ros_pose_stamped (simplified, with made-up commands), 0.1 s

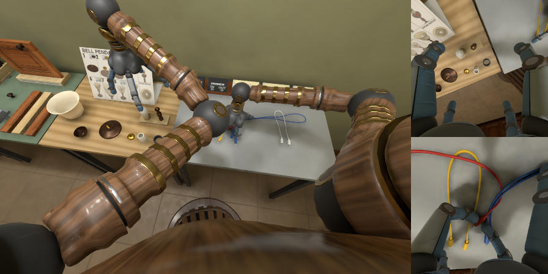R 549 -237 3, -2 3 -100, -96 -30 1, 16, tips 0 -16 162, 146 0 157, 0 19 162, -145 0 158. L 656 165 287, 0 0 -100, 0 -100 0, 195, tips 0 110 179, 110 0 179, 0 -110 179, -110 0 179. Base. Camera 100 -15 799, 47 -8 -88, -18 -98 0
right_pose: {position: {x: 0.5492, y: -0.2374, z: 0.0025}, orientation: {x: -0.805, y: 0.593, z: 0.016, w: 0.008}}
right_gripper: {position: 0.0155}
right_thumb: {thumb_x: 0.0000, thumb_y: -0.0161, thumb_z: 0.1624}
right_index: {index_x: 0.1464, index_y: 0.0003, index_z: 0.1571}
right_middle: {middle_x: -0.0002, middle_y: 0.0190, middle_z: 0.1623}
right_ring: {ring_x: -0.1454, ring_y: -0.0002, ring_z: 0.1579}
left_pose: {position: {x: 0.6564, y: 0.1654, z: 0.2870}, orientation: {x: -1.000, y: 0.000, z: 0.001, w: 0.001}}
left_gripper: {position: 0.1954}
left_thumb: {thumb_x: 0.0000, thumb_y: 0.1098, thumb_z: 0.1788}
left_index: {index_x: 0.1097, index_y: 0.0000, index_z: 0.1788}
left_middle: {middle_x: 0.0000, middle_y: -0.1097, middle_z: 0.1788}
left_ring: {ring_x: -0.1098, ring_y: 0.0000, ring_z: 0.1788}
base: {forward: 0.0000, left: 0.0000, turn_left: 0.000}

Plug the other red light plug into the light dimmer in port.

right_pose: {position: {x: 0.5493, y: -0.2377, z: -0.0003}, orientation: {x: -0.805, y: 0.593, z: 0.019, w: 0.010}}
right_gripper: {position: 0.0143}
right_thumb: {thumb_x: 0.0000, thumb_y: -0.0121, thumb_z: 0.1629}
right_index: {index_x: 0.1459, index_y: 0.0002, index_z: 0.1576}
right_middle: {middle_x: 0.0002, middle_y: 0.0209, middle_z: 0.1626}
right_ring: {ring_x: -0.1457, ring_y: -0.0003, ring_z: 0.1577}
left_pose: {position: {x: 0.6569, y: 0.1657, z: 0.2869}, orientation: {x: -1.000, y: 0.000, z: 0.001, w: 0.001}}
base: {forward: 0.0001, left: 0.0000, turn_left: 0.000}
